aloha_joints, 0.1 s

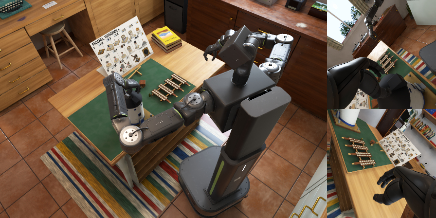R joints 78 63 -85 110 85 -50 -3, 498 -200 164, 0 0 -100, 65 76 0, 23, tips 12 21 105, 20 57 106, 5 58 106, -8 34 55, -18 33 49. L joints 92 101 -81 113 124 -75 -61, 356 383 277, 11 2 -99, -33 94 -2, 37, tips 13 -14 105, 19 -63 105, 5 -64 105, -9 -35 53, -18 -33 47. Torso joints 682. Base. Camera -466 580 1226, 55 -24 -80, -45 -89 -3
[1.599, 1.766, -1.418, 1.979, 2.161, -1.310, -1.071, 0.46, 0.013, -0.014, 0.105, 0.019, -0.063, 0.105, 0.005, -0.064, 0.105, -0.009, -0.035, 0.053, -0.018, -0.033, 0.047, 1.365, 1.092, -1.491, 1.921, 1.476, -0.867, -0.052, 0.29, 0.012, 0.021, 0.105, 0.020, 0.057, 0.106, 0.005, 0.058, 0.106, -0.008, 0.034, 0.055, -0.018, 0.033, 0.049, 0.682, 0.000, 0.000, 0.000]

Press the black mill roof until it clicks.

[1.579, 1.628, -1.398, 1.798, 2.171, -1.406, -1.058, 0.45, 0.013, -0.014, 0.105, 0.020, -0.064, 0.105, 0.006, -0.064, 0.105, -0.009, -0.035, 0.053, -0.018, -0.033, 0.048, 1.365, 1.092, -1.491, 1.921, 1.477, -0.867, -0.052, 0.29, 0.012, 0.022, 0.105, 0.020, 0.057, 0.106, 0.005, 0.058, 0.106, -0.008, 0.034, 0.055, -0.018, 0.033, 0.050, 0.682, 0.000, 0.000, 0.000]
